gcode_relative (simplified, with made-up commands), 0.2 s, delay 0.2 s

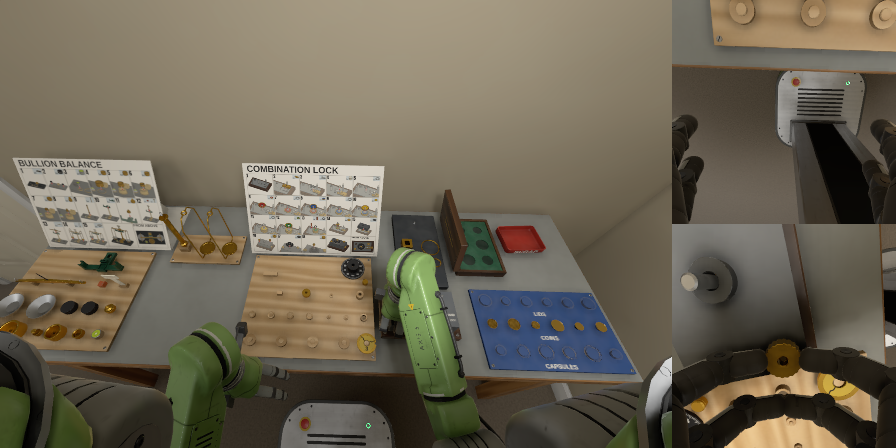R 359 -134 71, 0 0 -100, -98 21 0, 19, tips 18 -18 130, 18 17 131, -18 6 130, -18 -6 130. L 188 187 121, 0 0 -100, 0 -100 0, 126, tips 18 74 147, 18 -74 147, -18 -74 147, -18 74 147. Base. Camera 105 2 794, 61 1 -79, 2 -100 0

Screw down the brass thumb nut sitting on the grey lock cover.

T1 G91 G1 X4.3 Y-6.0 Z-0.2 A0.0 B0.0 C-25.4 S4.2
T2 G91 G1 X0.3 Y0.2 Z-0.1
